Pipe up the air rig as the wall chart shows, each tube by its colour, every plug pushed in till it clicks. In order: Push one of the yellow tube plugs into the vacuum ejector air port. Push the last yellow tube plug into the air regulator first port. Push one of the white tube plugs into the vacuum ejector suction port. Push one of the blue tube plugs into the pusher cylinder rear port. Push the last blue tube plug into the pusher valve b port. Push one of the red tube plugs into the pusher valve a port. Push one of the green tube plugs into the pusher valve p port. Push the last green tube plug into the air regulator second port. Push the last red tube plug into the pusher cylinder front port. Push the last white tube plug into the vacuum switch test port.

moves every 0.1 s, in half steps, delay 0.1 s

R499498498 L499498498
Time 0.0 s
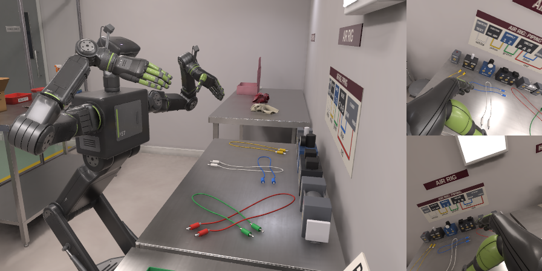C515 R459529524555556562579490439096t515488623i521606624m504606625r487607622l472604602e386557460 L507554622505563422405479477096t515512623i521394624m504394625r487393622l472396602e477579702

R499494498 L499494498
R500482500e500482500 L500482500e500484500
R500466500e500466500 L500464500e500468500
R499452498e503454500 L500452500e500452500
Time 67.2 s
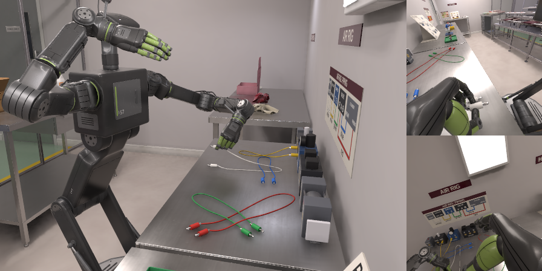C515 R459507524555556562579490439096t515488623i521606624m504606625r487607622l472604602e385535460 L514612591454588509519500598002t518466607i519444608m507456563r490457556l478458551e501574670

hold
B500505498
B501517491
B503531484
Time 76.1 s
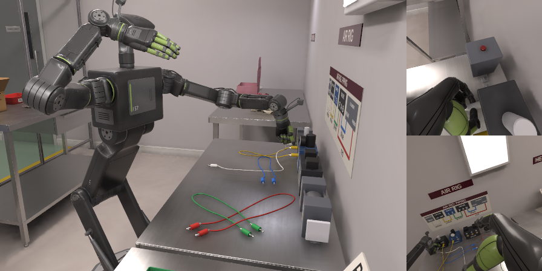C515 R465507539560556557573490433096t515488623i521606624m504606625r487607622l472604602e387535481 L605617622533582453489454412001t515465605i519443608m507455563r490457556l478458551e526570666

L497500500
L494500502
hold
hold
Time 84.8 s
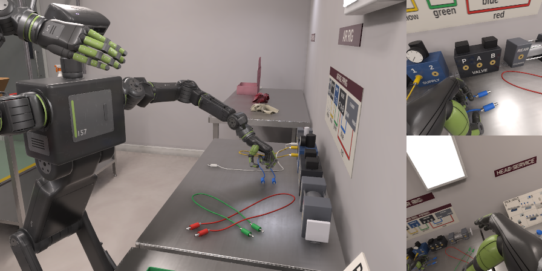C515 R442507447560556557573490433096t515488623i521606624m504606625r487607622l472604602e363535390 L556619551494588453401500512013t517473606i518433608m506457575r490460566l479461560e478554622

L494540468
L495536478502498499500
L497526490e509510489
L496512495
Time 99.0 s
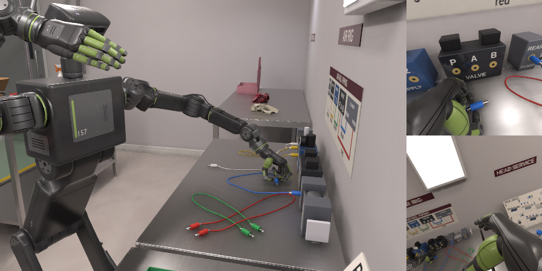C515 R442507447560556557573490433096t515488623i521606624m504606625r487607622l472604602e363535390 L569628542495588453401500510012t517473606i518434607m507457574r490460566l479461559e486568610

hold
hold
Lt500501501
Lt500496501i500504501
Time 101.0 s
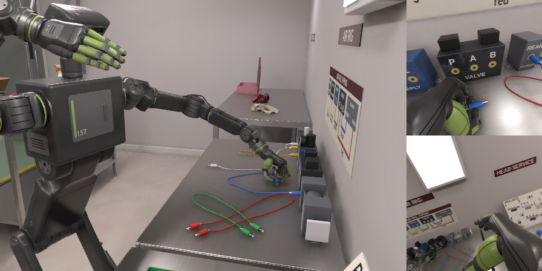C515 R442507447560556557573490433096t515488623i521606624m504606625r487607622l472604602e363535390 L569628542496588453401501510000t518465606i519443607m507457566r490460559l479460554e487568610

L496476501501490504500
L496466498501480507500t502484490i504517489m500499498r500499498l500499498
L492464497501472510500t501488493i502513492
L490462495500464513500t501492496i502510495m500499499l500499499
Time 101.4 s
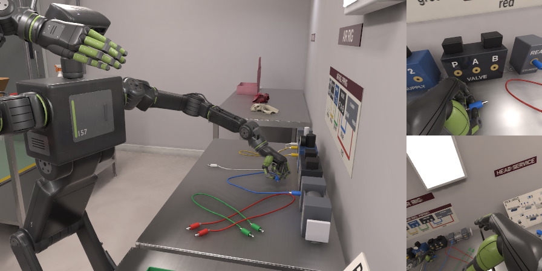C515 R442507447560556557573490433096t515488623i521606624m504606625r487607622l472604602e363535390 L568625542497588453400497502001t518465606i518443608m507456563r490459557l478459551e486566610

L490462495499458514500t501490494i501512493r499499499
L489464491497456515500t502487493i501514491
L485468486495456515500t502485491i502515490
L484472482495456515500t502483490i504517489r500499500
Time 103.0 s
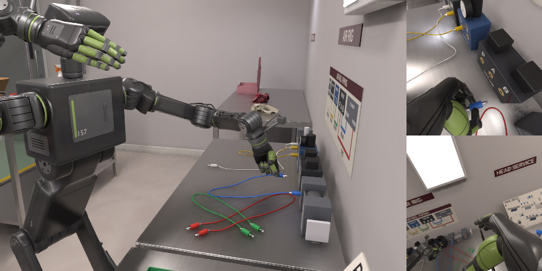C515 R442507447560556557573490433096t515488623i521606624m504606625r487607622l472604602e363535390 L566615523531579448471455415002t518466606i518443608m507455562r490457555l478458550e497575586

L523506493497492500500
L513502497
hold
hold
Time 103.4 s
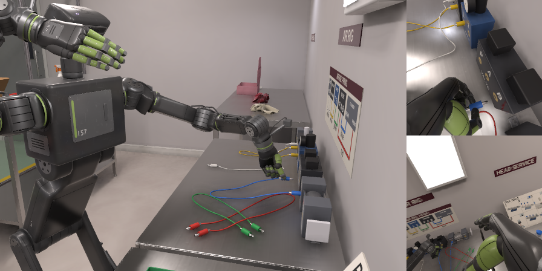C515 R442507447560556557573490433096t515488623i521606624m504606625r487607622l472604602e363535390 L571617522536578449479453414002t518466606i518443608m507455562r490457555l478458550e499576581

hold
hold
L506498500500500503500
L513500500
L516498500500500503500
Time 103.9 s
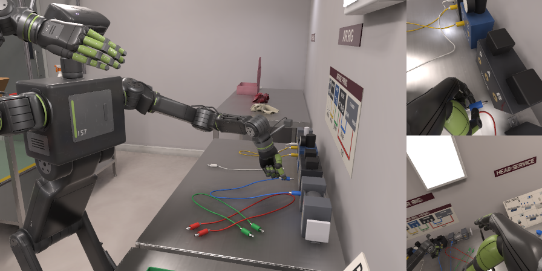C515 R442507447560556557573490433096t515488623i521606624m504606625r487607622l472604602e363535390 L571617522535578449479453414002t518466606i518443608m507455562r490457555l478458550e499576580

L514498501503500503500
L513498500501500502500
L509498498
L507498499
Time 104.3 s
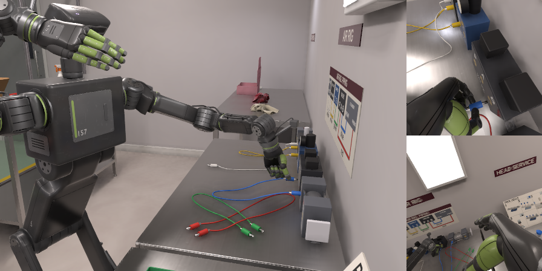C515 R442507447560556557573490433096t515488623i521606624m504606625r487607622l472604602e363535390 L575617521533579449480453414002t518466606i518443608m507455562r490457555l478458550e500575577

L509496498
L510496497
L510496497
L513496494t502490495i502511493
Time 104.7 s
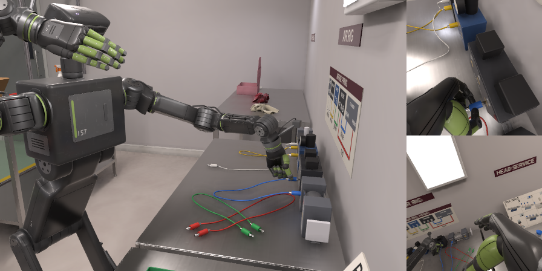C515 R442507447560556557573490433096t515488623i521606624m504606625r487607622l472604602e363535390 L577617521533579449480453414002t517466606i518443608m507455562r490457555l478458550e501575575

L515496493t503488494i503513492
L515496493t503486493i503515491
L518496490t503484491i504516489
L519496489t504482490i504518488
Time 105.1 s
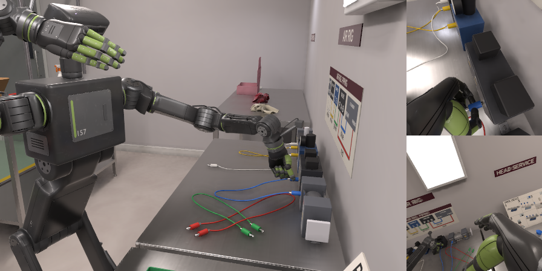C515 R441507447560556557573490433096t515488623i521606624m504606625r487607622l472604602e363535390 L578617521533580450481453414001t517465605i518443607m507455562r490457555l478458550e501574573

L518496490t504481490i504519487
L512494490t503482490
hold
L512496490
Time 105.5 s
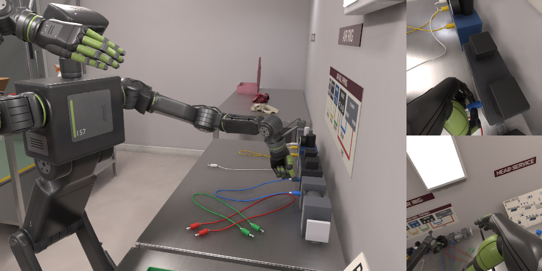C515 R441506447560556557573490433096t515488623i521606624m504606625r487607622l472604602e363535390 L580617520534580450481454413001t516465605i518442607m507455562r490457555l478458550e501574571

L512498492
L506498495
L500496497
L497496500
L496498501
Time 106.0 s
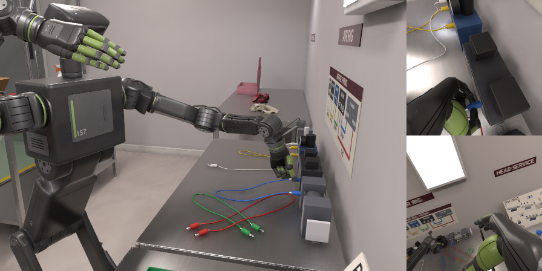C515 R442507447560556557573490433096t515488623i521606624m504606625r487607622l472604602e363535390 L580617520534579450481453414001t516465605i519442607m507455562r490457555l478458550e501574571

L496498501
hold
hold
hold
hold
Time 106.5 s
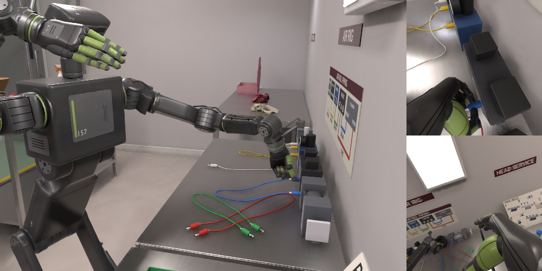C515 R442507447560556557573490433096t515488623i521606624m504606625r487607622l472604602e363535390 L579617520534579449480453414001t517465605i519443607m507455562r490457555l478458550e501574572

hold
L497498503
hold
Lt503483490i504518489
Lt502487493i503514492
Lt501492496i502510495m500499499r500499499l500500499
Lt501491495m500499500
Lt501495498i501505498r499500500l501500500
L498500501t500499500i500501500m500501501r500501501l500500501
Lt500502500i499498500m500501500
L500500500t500504500i499496499
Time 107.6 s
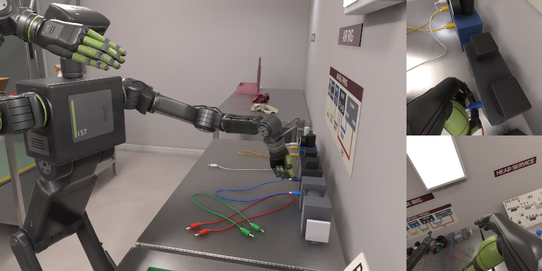C515 R442507447560556557573490433096t515488623i521606624m504606625r487607622l472604602e363535390 L579617520534579449480453414003t517466606i518442609m507455562r490457555l478458550e501574573

L500498500t500508501i499492499m500501503r500501502l501501502
L498496501t500508501i499492499m500502507r500502504l501501503e503492503
L494486505t500503500i499496500m500502507r500501503l501502505
L487470506i500499500m499500506r500501506l500501503
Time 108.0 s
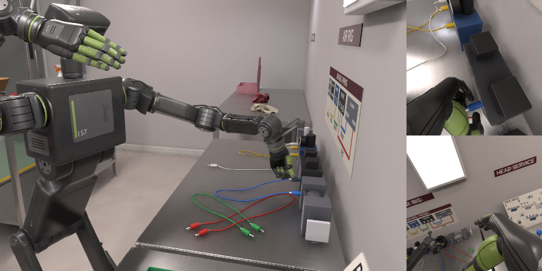C515 R442507447560556557573490433096t515488623i521606624m504606625r487607622l472604602e363535390 L579617521534579449480453414014t517474607i517433607m507457567r490459559l478459553e501574573

L475460498502508499500t501498500m499499505r500501505l501502503
L463456487504520499500r500501505l501501503
L452458475506534498500m500500502r500500502
L443462464509546495500m500500501r500500502l500500502
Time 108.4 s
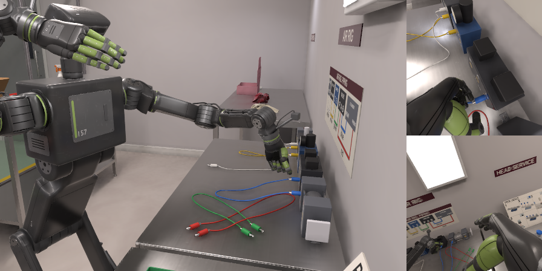C515 R442507447560556557573490433096t515488623i521606624m504606625r487607622l472604602e363535390 L573609519529580448471455415013t517473607i517433607m506457573r490460565l479461558e501572577

L439472457509552492500
L441480456509554492500l500500501
L443486454509556492500
L445488455508556491500e499492511
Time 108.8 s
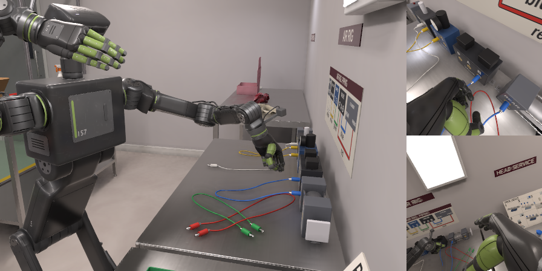C515 R442507447560556557573490433096t515488623i521606624m504606625r487607622l472604602e363535390 L560604509512583446439463430013t518472607i517433607m506457574r490460566l479461559e500571581

L448490455505556490500
L449492456504556489500
L449496456504556489500
L449496456502554487500
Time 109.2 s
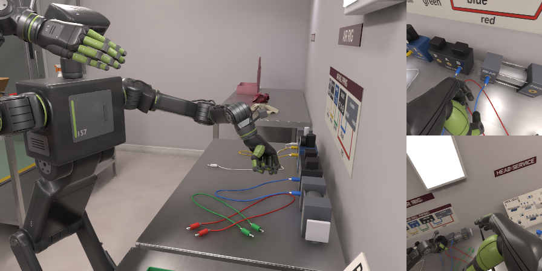C515 R442507447560556557573490433096t515488623i521606624m504606625r487607622l472604602e363535390 L549603499495585448412472461013t518473607i517433607m506457574r490460566l479461559e500570583

L448498455501554489500
L449500456500556487500
L451500455498556489500
L451502455498554489500
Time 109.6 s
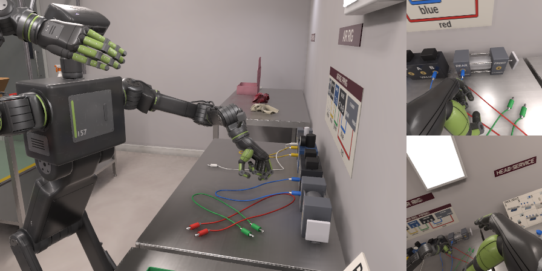C515 R442507447560556557573490433096t515488623i521606624m504606625r487607622l472604602e363535390 L537604489482587454402480500013t518473607i517433607m506457574r490460566l479461559e500571584

L450506454495554488500e502500493
L447508453495554488500e502502490
L446508452492554488500
L444512448491556489500
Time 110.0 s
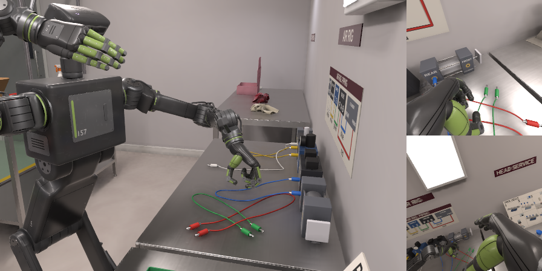C515 R442507447560556557573490433096t515488623i521606624m504606625r487607622l472604602e363535390 L526605479472588462409489540013t518473607i517433607m506457574r490460566l479461559e500572582

L446516449492554491500
L444518450492552491500
L447524453492544494500
L452528457493530495500
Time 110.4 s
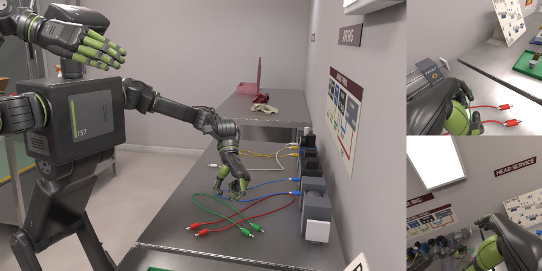C515 R442507447560556557573490433096t515488623i521606624m504606625r487607622l472604602e363535390 L514610467464588470432497573013t518473607i517433607m506457574r490460566l479461559e500575575

L463530466496516498500
L473532478
L484524490
L493510498
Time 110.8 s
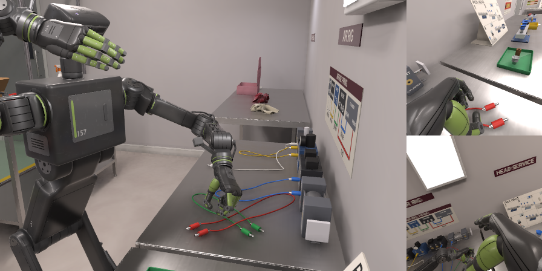C515 R442507447560556557573490433096t515488623i521606624m504606625r487607622l472604602e363535390 L507617461462588472440499580013t518473607i517433607m506457574r490460566l479461559e499580569

hold
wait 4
L503498503
hold
hold
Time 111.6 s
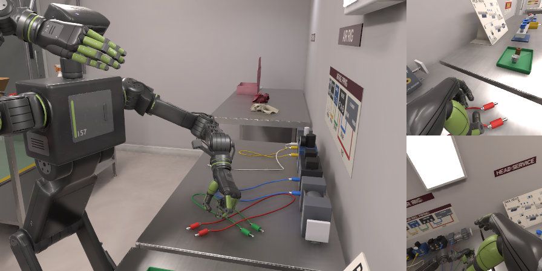C515 R442507447560556557573490433096t515488623i521606624m504606625r487607622l472604602e363535390 L507618460462588472440500580013t518473607i517433607m506457574r490460566l479461559e499581569

hold
L485500489503500495500t500495500i500505500
L470504478508500488500
L460512469513500481500i501505500
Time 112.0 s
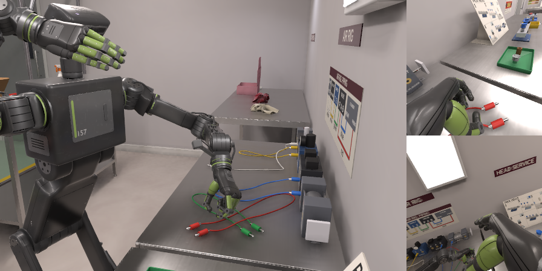C515 R442507447560556557573490433096t515488623i521606624m504606625r487607622l472604602e363535390 L506618460463589473440500580011t518471607i517434608m506457574r490460566l479461559e499581568

L457520466514500480500i501504500m500500501
L461530467511498482500t500499500i500503500
L471538475508498488500t500498500
L481536487t500500499i500502499e492512478
